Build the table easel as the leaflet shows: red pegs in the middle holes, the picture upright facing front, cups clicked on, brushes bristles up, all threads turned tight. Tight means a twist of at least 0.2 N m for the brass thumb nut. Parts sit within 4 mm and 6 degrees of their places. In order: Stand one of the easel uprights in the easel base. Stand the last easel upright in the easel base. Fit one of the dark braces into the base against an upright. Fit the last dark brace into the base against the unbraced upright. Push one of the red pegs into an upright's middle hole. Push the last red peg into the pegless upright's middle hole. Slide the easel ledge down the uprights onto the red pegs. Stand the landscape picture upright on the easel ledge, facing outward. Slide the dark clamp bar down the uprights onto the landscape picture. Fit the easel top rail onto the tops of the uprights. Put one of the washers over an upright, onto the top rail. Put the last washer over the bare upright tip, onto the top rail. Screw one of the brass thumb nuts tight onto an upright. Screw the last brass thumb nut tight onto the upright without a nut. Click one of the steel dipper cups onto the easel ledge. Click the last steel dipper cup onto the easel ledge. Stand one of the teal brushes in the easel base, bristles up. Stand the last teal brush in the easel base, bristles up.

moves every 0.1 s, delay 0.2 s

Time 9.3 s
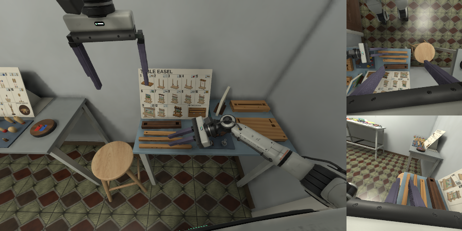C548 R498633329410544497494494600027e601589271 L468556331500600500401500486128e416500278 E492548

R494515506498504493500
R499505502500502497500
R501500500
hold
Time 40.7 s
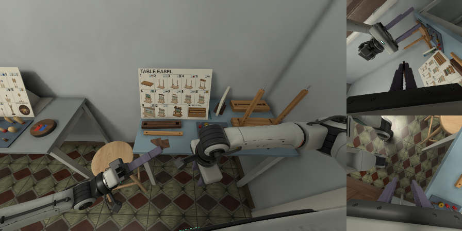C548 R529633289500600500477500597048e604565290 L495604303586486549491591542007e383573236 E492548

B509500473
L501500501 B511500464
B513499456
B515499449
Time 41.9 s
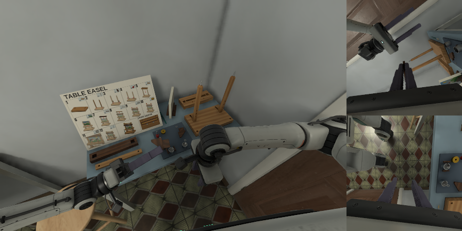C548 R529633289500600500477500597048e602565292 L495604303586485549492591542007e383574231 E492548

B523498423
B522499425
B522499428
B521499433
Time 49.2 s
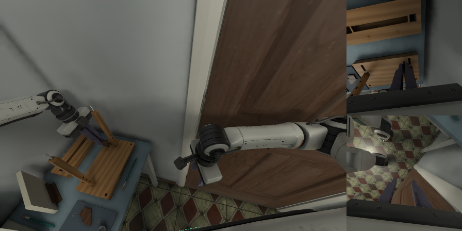C548 R529633289500600500477500597048e604565290 L418638331530595493523500597007e390542268 E492548

L505505512
L504507507
L501507504
L500506501
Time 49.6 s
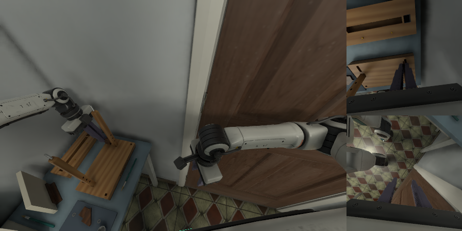C548 R529633289500600500477500597048e604565290 L419639335530595493524500597007e395544272 E492548

L500506500
L500505500
L501505500
hold
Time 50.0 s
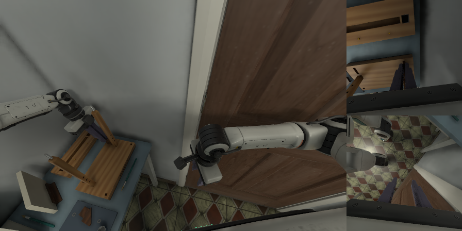C548 R529633289500600500477500597048e604565290 L420642336530595493523500597007e396546273 E492548

hold
L501505500
L501510500
L501512500
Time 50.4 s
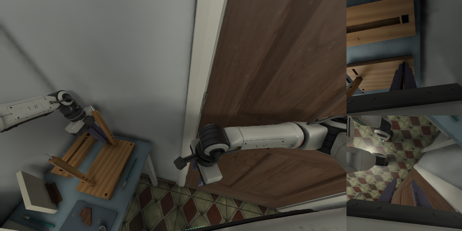C548 R529633289500600500477500597048e604565290 L420643336529595493523500597007e397546273 E492548

L501512499500500500513
L501507499
hold
hold
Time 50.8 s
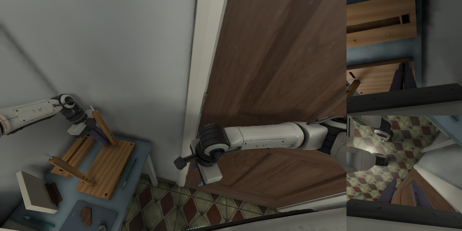C548 R529633289500600500477500597048e604565290 L420648336530595493523500597007e399550274 E492548

hold
L499501500
hold
hold
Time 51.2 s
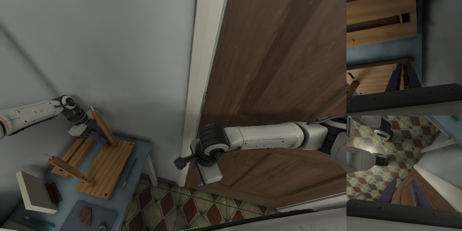C548 R529633289500600500477500597048e604565290 L420648336530595493523500597020e399550274 E492548

hold
hold
hold
L499500500
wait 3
E508502
E531507
E559513
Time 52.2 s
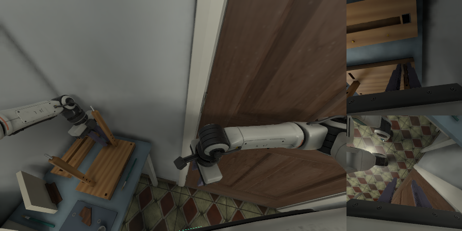C548 R529633289500600500477500597048e604565290 L420648336530595493523500597020e399550274 E492548

E579516
E578516
E555511
hold
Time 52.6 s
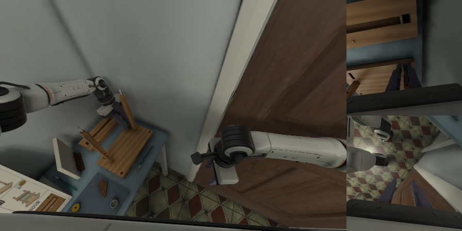C551 R543632282500600500502500600048e617564264 L449647355527595486547500588020e414549300 E506551

hold
hold
hold
hold
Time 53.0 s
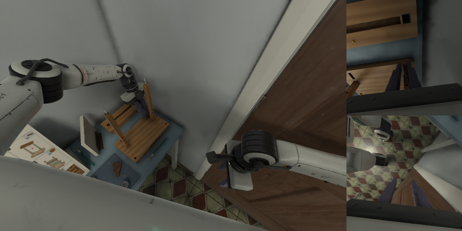C553 R551632277500600500516500599048e621563248 L468647362525595482559500581020e425548312 E514553

hold
L500488500
L500475500
L498467500
L495465499
L485463497501500501500
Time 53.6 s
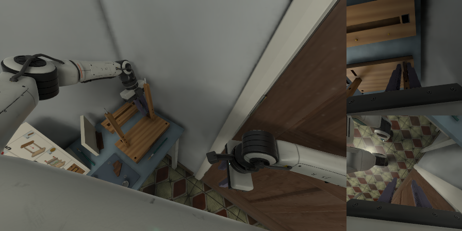C553 R551632276500600500516500599048e621563248 L468641362525595482559500581020e422545312 E514553

L474463493503500502500
L465469489505500503500
L459477486507500504506
L456485482507500504500
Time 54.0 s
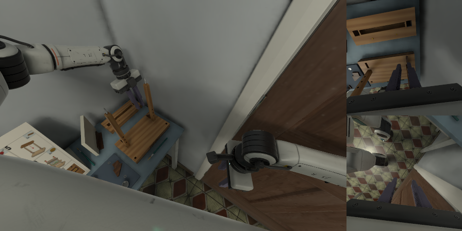C553 R551632276500600500516500599048e621563248 L461625360523596485559498581020e411534309 E514553

L455491478506500504512
L457496473505500504500e463493463
L460500469505501504511
L466504464504501505500
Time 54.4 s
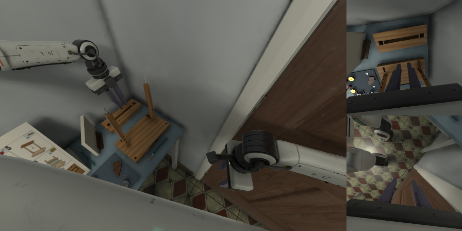C553 R551632276500600500516500599048e621563248 L445618354518598495559493581020e392528295 E514553

L471508459503501505503
L480510456502502504500
L490513453501503504500
L500515452500503504500
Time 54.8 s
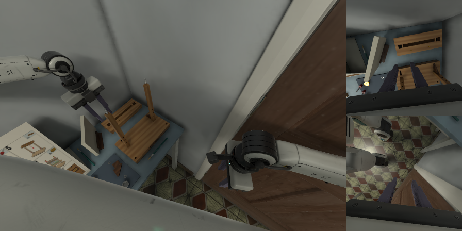C553 R551632276500600500516500599048e621563248 L426619337510599504560490579040e377529276 E514553

L508516453499503503500
L516519456498503503500
L521521459497504503500
L524524463497505503500
